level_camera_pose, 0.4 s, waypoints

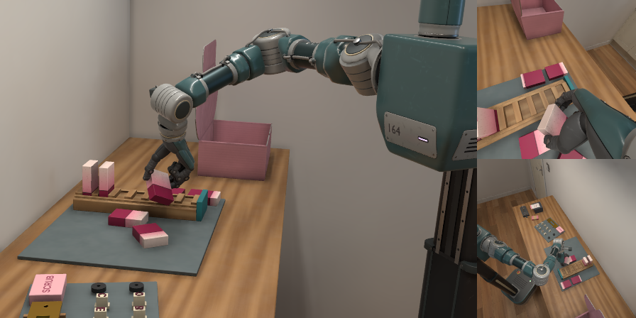R -165 477 1456, -52 85 6, 72 40 56, 51, tips 15 13 124, 24 80 125, 7 80 125, -10 42 56, -22 42 51. Base. Camera 592, 1 28 96, 100 -5 0
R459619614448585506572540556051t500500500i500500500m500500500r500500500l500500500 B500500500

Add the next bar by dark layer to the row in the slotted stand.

R445613626423562515543533584037t502523496i499488498m500487497l500500501
